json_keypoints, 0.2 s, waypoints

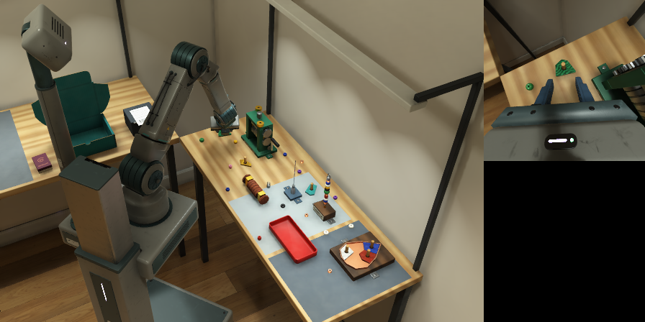R 616 9 64, 51 31 -80, 53 -85 1, 44. Base. Camera -909 -839 1417, 67 34 -66, 45 -89 0
{"arm": {"points": [553.9, -28.2, 159.9, 598.9, 36.3, 63.9, 632.3, -17.8, 64.3]}, "base": [0.0, 0.0, 0.000]}

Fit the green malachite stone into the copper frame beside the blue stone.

{"arm": {"points": [555.1, -27.5, 157.9, 600.4, 37.0, 61.9, 633.8, -17.1, 62.4]}, "base": [0.2, 0.0, 0.000]}
